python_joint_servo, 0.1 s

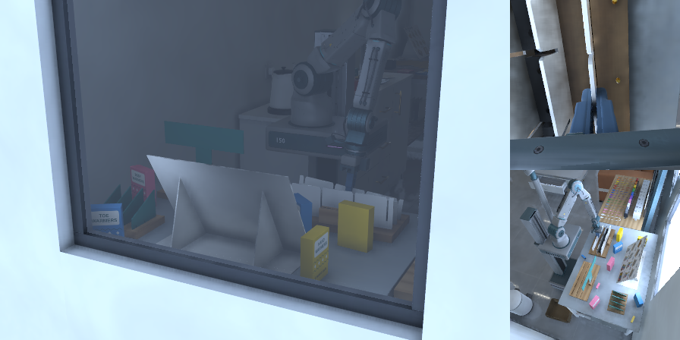R joints -71 44 -28 131 53 16 88, 329 244 866, 7 -9 -99, -100 0 -7, 4. Torso joints 612. Base. Camera 2128 885 1507, -84 -45 -29, -47 88 -1
arm.servo_j([-1.241, 0.777, -0.489, 2.283, 0.923, 0.279, 1.542])
arm.gripper.move(0.004)
torso.move(0.612)
base.move(0.000, 0.000, 0.000)

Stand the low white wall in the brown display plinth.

arm.servo_j([-1.242, 0.794, -0.501, 2.266, 0.907, 0.317, 1.551])
arm.gripper.move(0.000)
